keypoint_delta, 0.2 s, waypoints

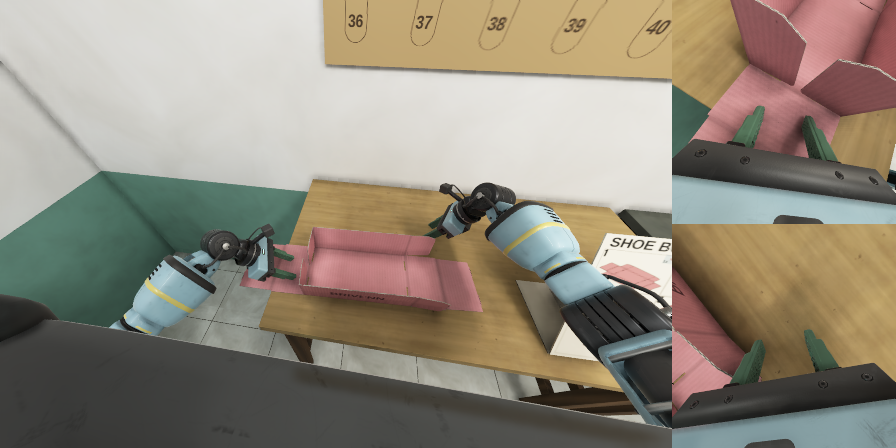R 300 548 462, -38 89 26, 57 1 82, 56. L -136 576 349, 66 73 15, 22 0 -98, 54. Base. Camera 594, 0 74 67, 100 0 0

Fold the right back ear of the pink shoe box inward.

R496519470499500490489500496 L501505500497502505499501496
